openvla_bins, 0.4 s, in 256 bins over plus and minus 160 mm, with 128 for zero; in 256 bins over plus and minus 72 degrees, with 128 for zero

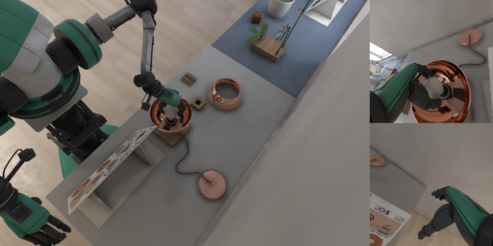R -365 258 657, -6 45 89, 78 58 -24, 96, tips 15 -12 123, 21 106 124, 4 106 125, -13 107 122, -28 104 102. L -61 -50 1062, -6 45 89, -99 -10 -2, 63, tips 15 -7 125, 23 -86 125, 6 -86 125, -10 -40 66, -22 -39 59. Base. Camera 1100, 6 -45 -89

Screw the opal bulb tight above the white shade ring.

128 128 128 128 128 128 255 128 128 128 128 128 128 128 128 128 128 128 128 128 128 128 128 128 128 128 128 128 97 128 117 127 128 133 128 128 133 127 128 128 126 129 127 126 128 128 128
